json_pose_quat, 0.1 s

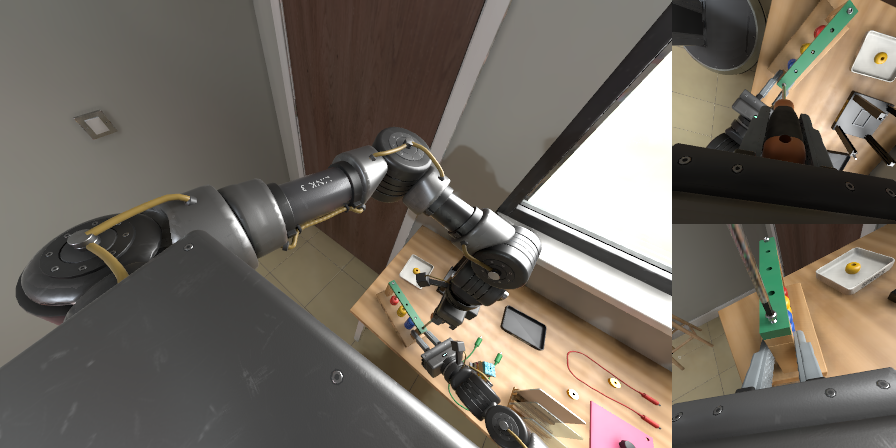R 413 -73 73, 43 77 -47, 87 -49 0, 24. L 414 -71 267, 0 0 -100, 100 -2 0, 32. Base. Camera 111 43 869, 50 36 -78, 59 -81 0
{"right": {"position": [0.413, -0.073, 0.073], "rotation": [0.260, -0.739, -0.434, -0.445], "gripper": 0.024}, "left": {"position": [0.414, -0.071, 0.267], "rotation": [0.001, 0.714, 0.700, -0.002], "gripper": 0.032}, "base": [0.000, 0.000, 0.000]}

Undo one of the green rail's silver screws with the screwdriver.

{"right": {"position": [0.414, -0.072, 0.073], "rotation": [0.260, -0.738, -0.435, -0.445], "gripper": 0.018}, "left": {"position": [0.414, -0.070, 0.285], "rotation": [0.000, 0.715, 0.699, 0.001], "gripper": 0.000}}
